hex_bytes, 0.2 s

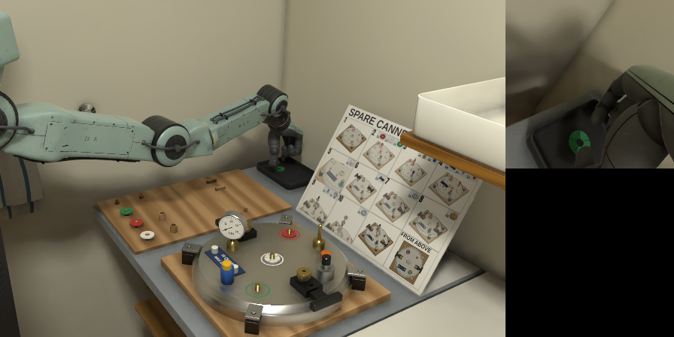R 100 673 1535, 0 100 0, 47 0 88, 19, tips 22 30 129, 23 83 131, 8 52 89, -14 49 80. Base. Camera 696, 1 41 91, 100 -3 0

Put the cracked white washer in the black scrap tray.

8077FB6D9800800800D45800800800800800800800800800800800800800800800
